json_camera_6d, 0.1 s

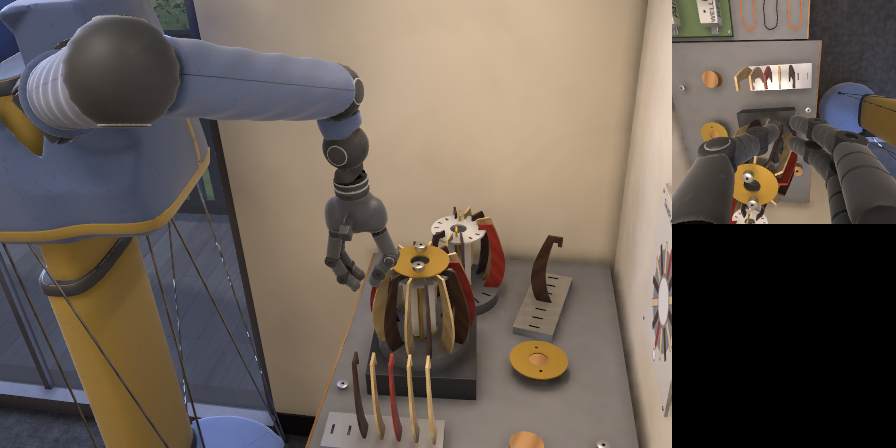R 54 96 1267, 14 85 51, -94 -4 33, 12, tips 0 -18 177, 15 17 178, -15 16 178. Base. Camera 1071, -10 -86 -51
{"arm": {"position": [0.054, 0.096, 1.267], "rotation": [-0.298, 0.525, -0.797, -0.944, -0.037, 0.328], "gripper": 0.012, "thumb": [0.000, -0.018, 0.177], "index": [0.015, 0.017, 0.178], "middle": [-0.015, 0.016, 0.178]}, "base": [0.000, 0.000, 0.000]}

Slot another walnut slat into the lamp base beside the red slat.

{"arm": {"position": [0.033, 0.144, 1.242], "rotation": [-0.218, 0.523, -0.824, -0.965, 0.012, 0.263], "gripper": 0.012, "thumb": [0.000, -0.018, 0.177], "index": [0.015, 0.016, 0.178], "middle": [-0.015, 0.016, 0.178]}, "base": [0.000, 0.000, 0.000]}
